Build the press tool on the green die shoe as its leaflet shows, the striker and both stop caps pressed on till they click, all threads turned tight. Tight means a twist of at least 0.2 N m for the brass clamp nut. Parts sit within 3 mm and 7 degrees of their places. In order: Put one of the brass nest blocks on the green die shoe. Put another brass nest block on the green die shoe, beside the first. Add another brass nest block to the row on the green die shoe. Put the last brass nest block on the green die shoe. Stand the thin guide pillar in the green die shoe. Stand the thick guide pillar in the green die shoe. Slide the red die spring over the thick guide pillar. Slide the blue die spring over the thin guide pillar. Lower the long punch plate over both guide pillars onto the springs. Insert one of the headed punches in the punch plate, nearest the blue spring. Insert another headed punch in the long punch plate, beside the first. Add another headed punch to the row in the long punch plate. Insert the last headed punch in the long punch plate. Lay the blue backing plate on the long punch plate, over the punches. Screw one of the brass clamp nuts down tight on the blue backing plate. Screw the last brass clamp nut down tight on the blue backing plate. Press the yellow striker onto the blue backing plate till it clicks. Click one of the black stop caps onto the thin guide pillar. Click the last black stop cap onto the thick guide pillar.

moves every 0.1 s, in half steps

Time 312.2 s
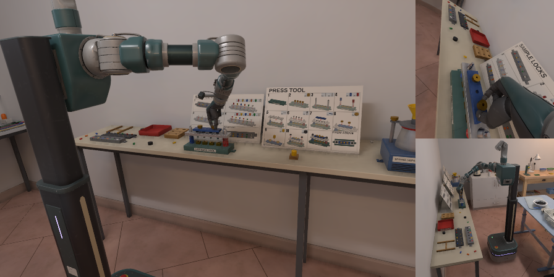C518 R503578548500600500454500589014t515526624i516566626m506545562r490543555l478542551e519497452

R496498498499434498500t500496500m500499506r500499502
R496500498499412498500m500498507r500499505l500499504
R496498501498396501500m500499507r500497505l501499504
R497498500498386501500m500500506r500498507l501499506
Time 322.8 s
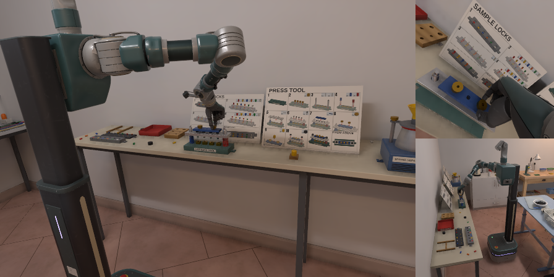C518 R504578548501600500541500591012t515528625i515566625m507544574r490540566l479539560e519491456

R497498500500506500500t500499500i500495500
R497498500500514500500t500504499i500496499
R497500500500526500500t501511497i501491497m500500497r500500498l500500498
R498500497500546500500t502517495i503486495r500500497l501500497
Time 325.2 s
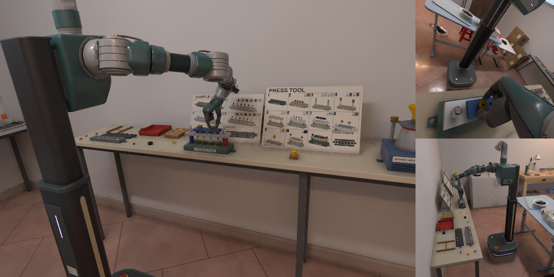C518 R503578548501600500407500463010t513529624i515563625m507545563r490542556l478542551e509507485

R499498498503532500500
Rt506517496r500501500
hold
R499498498500500500500
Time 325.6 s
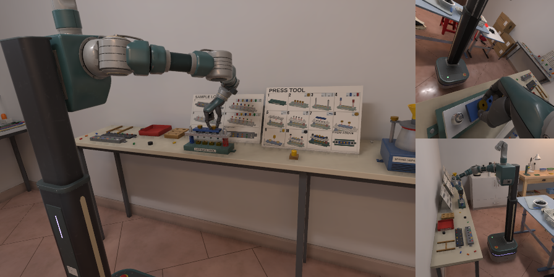C518 R503578548500600500403500476010t512529624i515563625m507545563r490543556l478542551e511506482

hold
Rt507517495
hold
Rt504509498i501493498
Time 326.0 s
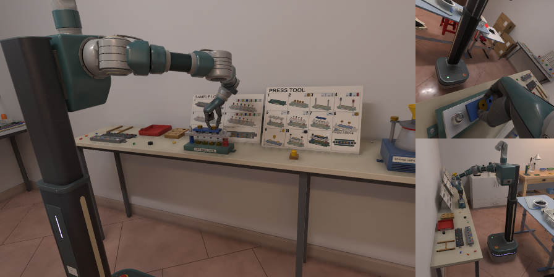C518 R503578548500600500403500476010t513529624i515563625m507545563r490543556l478542551e511506482

R498500497t499500500i500499500
R498500497502496499500t499499500i500501500
R498500497500492500500t500498500i500501500
R497498500500482500500t500498500i500502500
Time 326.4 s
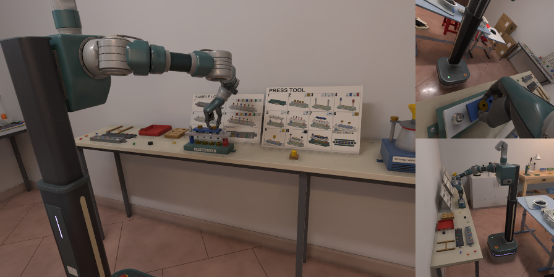C518 R503578548500600500404500473013t512527625i515565625m507545563r490543556l478542551e511506482

R497498500500468500500t501498500i500503500
R497498500500446500500t501495500i500506500m500499504r500498503l500499503
R499498498499418498500t502496500i500504500m500499506r500497504
R497498500499398498500m499500506r500498506l501498506
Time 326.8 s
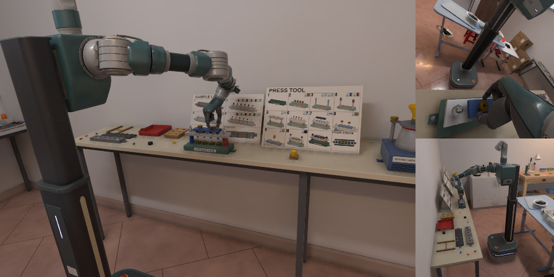C518 R504578547500600500419500441019t513523625i515570625m507544566r490541558l478541553e507506490

R497496500499390498500t502500500m499500506l501499503
R497496500497390500500m500500505l500500503
R499496498497388500500m500499504r500500502l500500502
R497498500499388498500m500500502r500500502
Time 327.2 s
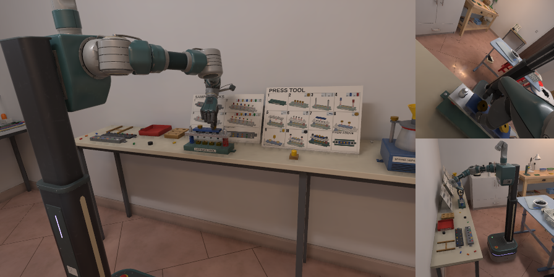C518 R504578548500600500482500402019t515523625i515571625m506544573r490540563l478540557e503503497

R497498500500390500500m500500501r500500502
R497498500500414500500m500500501r500500502l501500501
R497498500499454498500r500500502
R497498500499486498500
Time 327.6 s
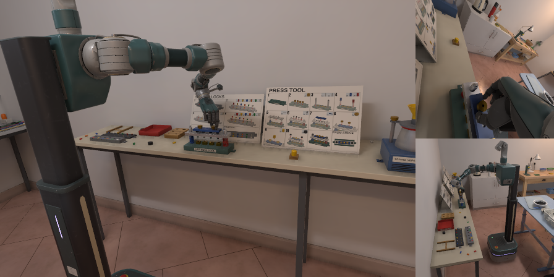C518 R504578547500600500540500408019t515523625i515571625m506543574r490540565l479540559e504500496

Rl500499501
R497498500
Rt500504500i500497500
R496498501500504500500t500506500i500495500
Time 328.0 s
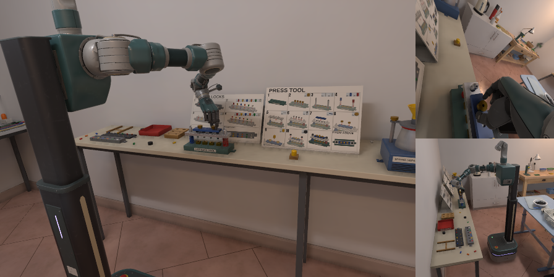C518 R504578548501600500541500409018t515524625i515570625m506543574r490540566l478539559e504500497

R496500501500506500500i500495500
R496500501t500505500i500495500
Rt500505500i500495500
Rt500501500i500499500
Rt501512496i502487496m500500499r500500499l501500499
R497498500500502500500t502525490i504475490m500500497r500500497l501500497
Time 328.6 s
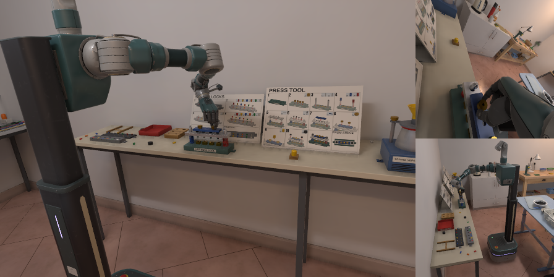C518 R503578548500600500538500408010t515529625i515565626m506543574r490540566l479539559e503500497

R497498500500504500500t504533485i506468485
R496498498500512500500t504532486m500500497r500500497l501500497
R496498498502522499500i506468485m500500497r500500497l501500497
R498498497502536499500m500500497
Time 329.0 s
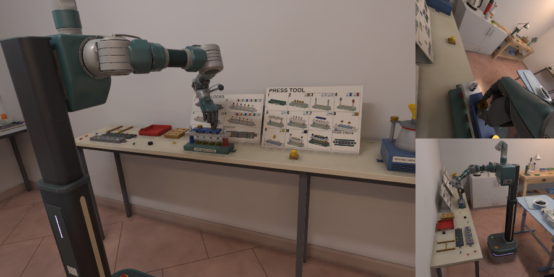C518 R503578548500600500531500405007t514531624i515564625m507543570r490540562l479539556e503501497

R496498498500548500500t505532486m500500497r500500497l500500498
R496498498500556500500t507532486m500500497r500501497l500500498
R496498498500556500500
R495498496502556499500m500500497r500501497l500501498e498508501
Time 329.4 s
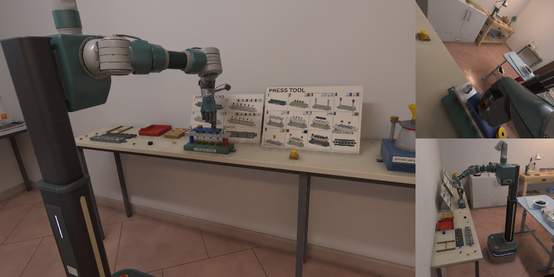C518 R504578548501600500495500400007t511531624i517563625m507544566r490541559l479539553e502503498

R495498496503554500500
R496498498501542502500t510532486m500501497r500501498
R494498499501528502500t512532486l500501499
R494498499500520500500
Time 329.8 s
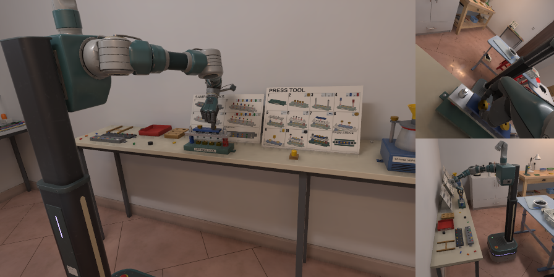C518 R504578548500600500466500406007t509531624i517563625m507544563r490542557l479540551e503504497

R494498499502518499500t513533486r499502499l500501500
R496498498500518500500
R496498498500498500500t514533485l500501500
hold
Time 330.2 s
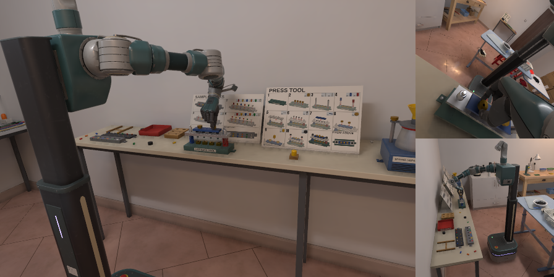C518 R504578548500600500458500409008t510531624i517563625m507545563r490543556l478542551e503505497

hold
hold
hold
R496496498500514500500t514534485i504470486
R496496498500526500500
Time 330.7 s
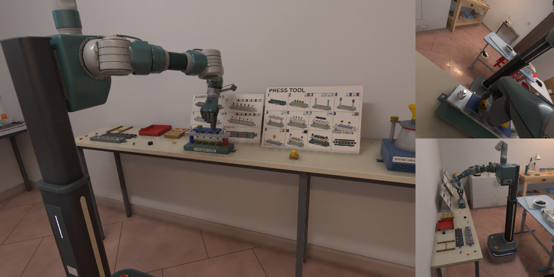C518 R503578548501600500459500409008t512531624i517563625m507545563r489543556l478542551e503505497

R496496498500524500500
hold
hold
R496496498502510499500t514534485i505471487
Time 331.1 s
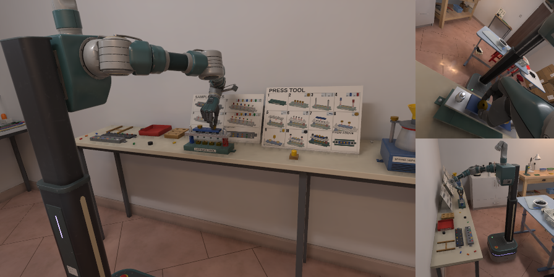C518 R503578548500600499450500413008t512530624i516563625m507545563r489543556l478542551e503505496

R496496498502516499500
R497496500500514500500
Rt515534484
hold
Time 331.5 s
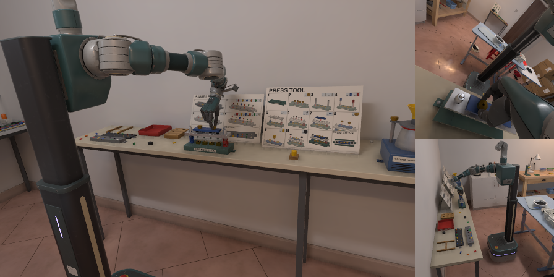C518 R503578548500600499444500417008t512531624i517563625m507545563r489543556l478542551e504505496

hold
R498496497t508518494i501484494
Rt499500500i500499500
Rt500499500i500501500
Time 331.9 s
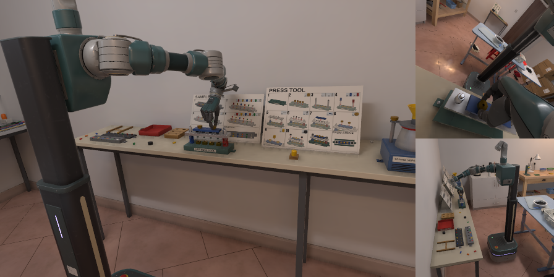C518 R503578548500600499444500417009t512530624i516563625m507545563r489543556l478542551e504505495

Rt501499500i501502500
Rt501499500i500502500
Rt501498500i500502500
Rt502491500i500508500m500499504r500498503l501498502
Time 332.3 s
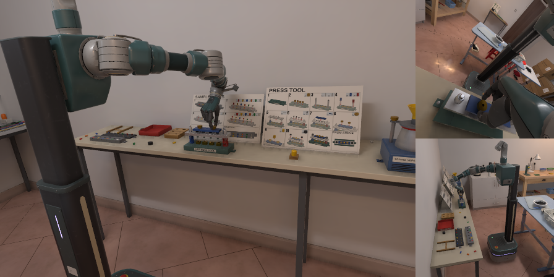C518 R503578548500600500444500417014t512526624i516567625m507544563r489543556l478542551e504505495

Rt502490500i499510500m500500506r500499503l500499503
Rt502493500i499507500m500500507r500498507l501498506
Rm500500506r500500504l500500504
Rt501500500m500499505r500500502l500500502
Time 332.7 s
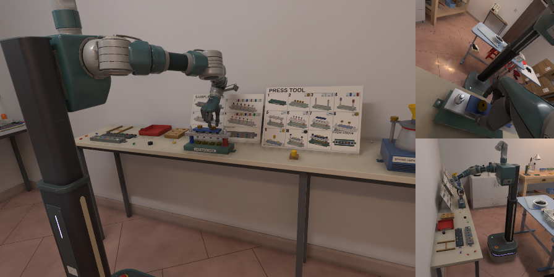C518 R503578548500600500444500417027t514518624i515575625m507544571r490541562l478540556e504505495

Rr500500502l500500502
Rm500500502
hold
R497496500r500500502l501500501
hold
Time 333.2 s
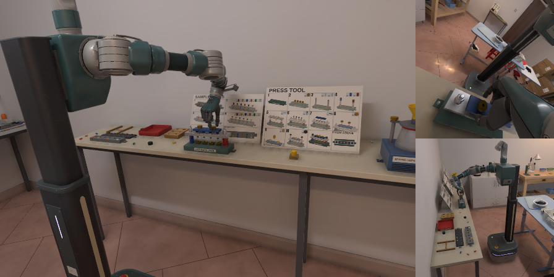C518 R504578548500600499444500417026t515518624i515575625m507544574r490541565l478540558e504505495

R496488498l501500501
R496480498r500499501l500499501
R496470498
R499464498
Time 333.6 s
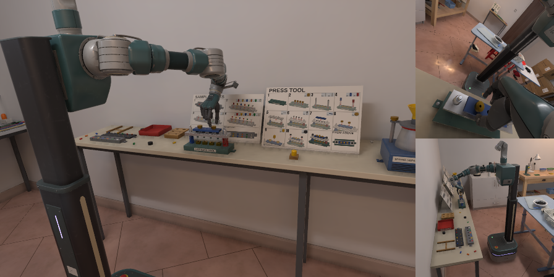C518 R503574548500600500444500417026t515518624i515575625m507544574r490540566l478539560e504504495

R498466497
R499472498
R496484498501500502500
hold
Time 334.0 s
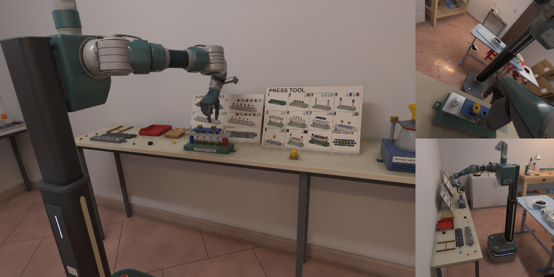C518 R503569548500600500444500417026t515518624i515575625m507544574r490540566l478539560e506501494

R496498498500500500500
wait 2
Rt500499500i500502500m500500501
Rt500493501i501509501m499501512
Rt500482501i504520501m498510532
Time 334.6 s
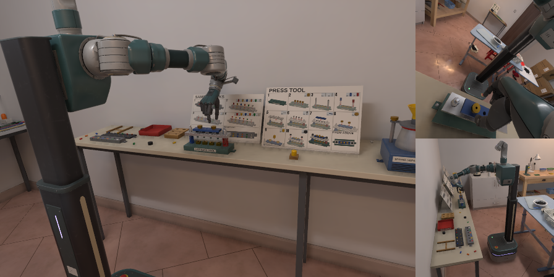C518 R503569548500600500444500417033t514514625i516581626m506543581r490540566l478539560e506501494

Rt501474499i506523500m499538546
Rt501477497i506520498m501559537
Ri505512497m502545518
Rm501526502
